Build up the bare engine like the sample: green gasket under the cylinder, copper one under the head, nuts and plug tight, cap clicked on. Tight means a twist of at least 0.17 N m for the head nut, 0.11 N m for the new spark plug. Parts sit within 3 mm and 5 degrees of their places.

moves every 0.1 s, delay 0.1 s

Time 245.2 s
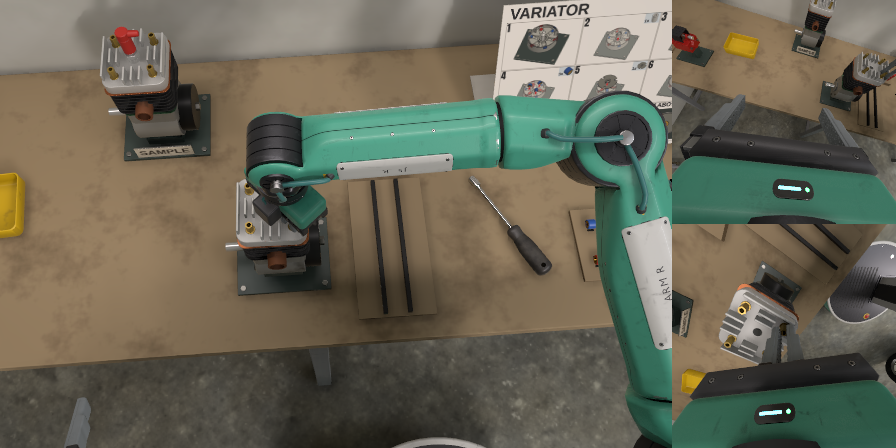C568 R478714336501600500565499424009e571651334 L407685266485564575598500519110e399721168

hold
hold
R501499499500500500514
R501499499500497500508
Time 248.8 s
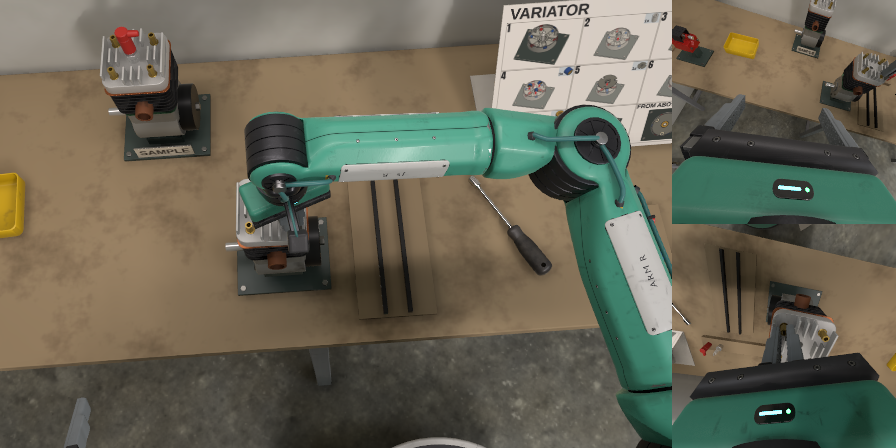C568 R478714336501600499405501469009e570670341 L407685266485564575598500519110e399721167

R502499500501561499500
R502499500501560499500e498491497
R502499500501561499500
R502499500501562499500
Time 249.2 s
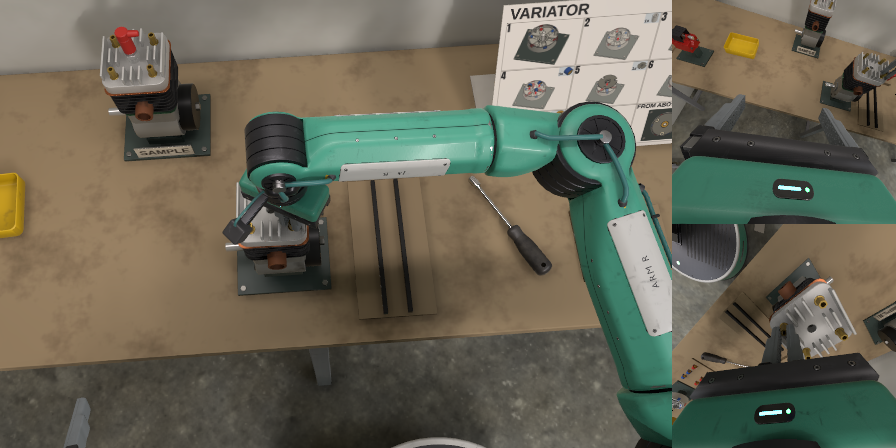C568 R478714336501600499415501553009e570668340 L407685266485564575598500519110e399721167

R502499500501561499500
R502499500501560499500
R502499500501560500500
R502499499501561500500e499490497
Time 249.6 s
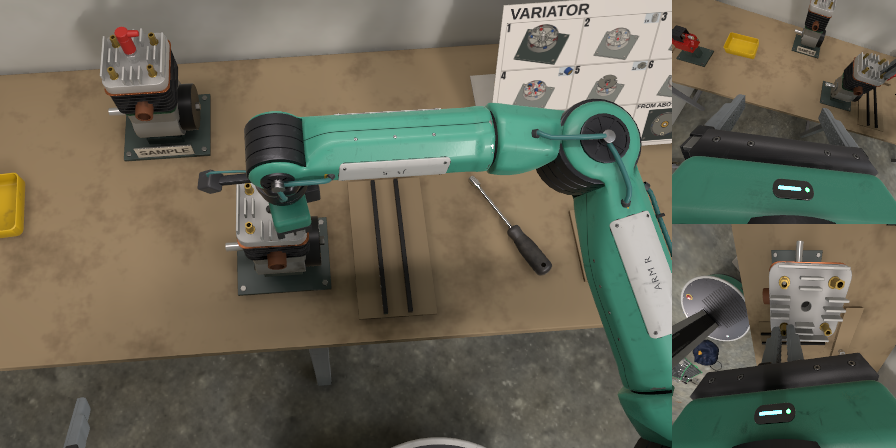C568 R478714336501600499486501599009e571665339 L407685266485564575598500519110e399721168

R502499499501561499500
R502499499501561499500
R502499499501560499500
R502499499501561500500
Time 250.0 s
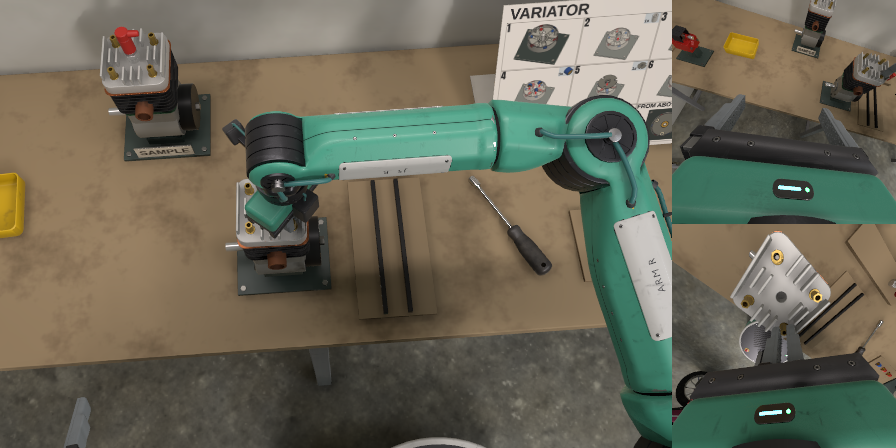C568 R478714336501600500567500574009e571661338 L407685266485564575598500519110e399721168

R502499499501561500500e498488495
R502499499501561499500
R502499499500560499500
R501499499500561499500
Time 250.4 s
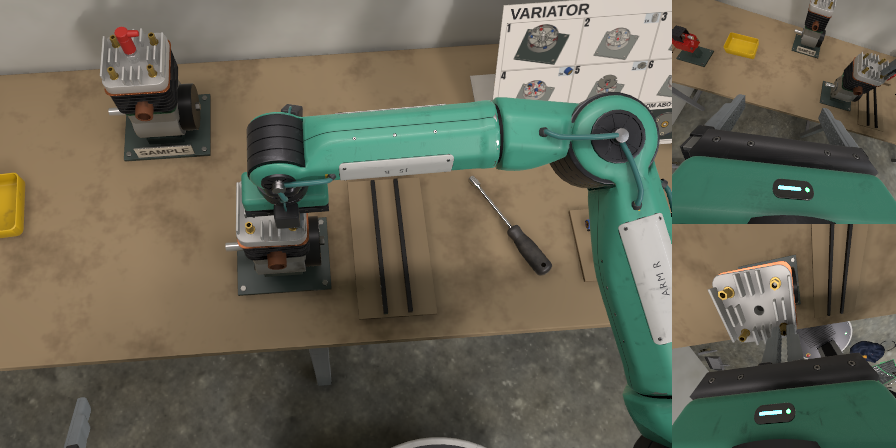C568 R478714336501600500600499497009e571656337 L407685266485564575598500519110e399721168

R501499499501561499500
R501499499501557500500e496486493
R501499499500536500500
R501499499500515500500
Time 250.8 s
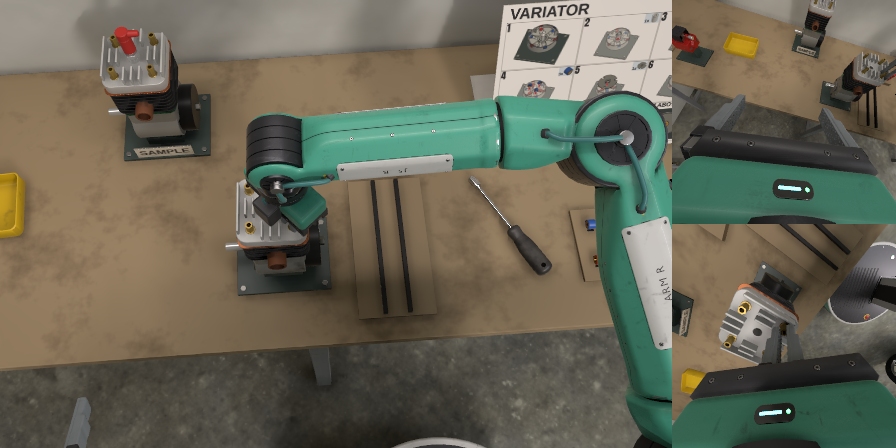C568 R478714336501600500566499425009e571651334 L407685266485564575598500519110e399721168

hold
hold
R501499499500500500514
R501499499499496500508
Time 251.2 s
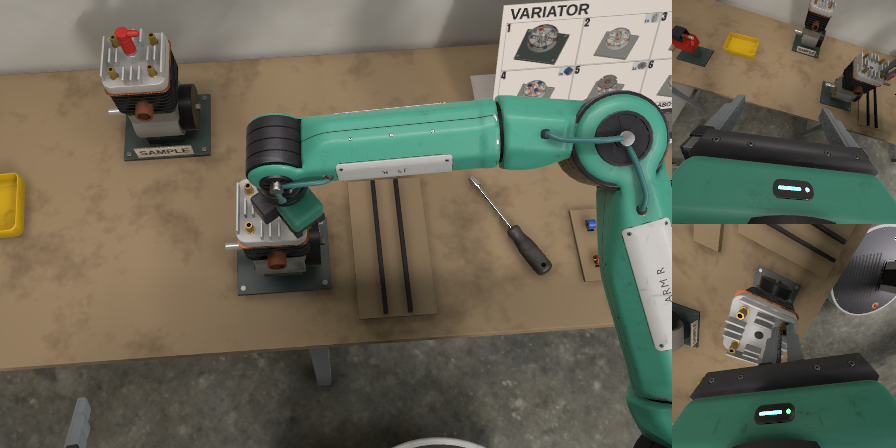C568 R478714336501600500561499421009e571649334 L407685266485564575598500519110e399721167

R501499499499475501500
R502499500499453501500
R502500500500441501500
R502500500500439500500
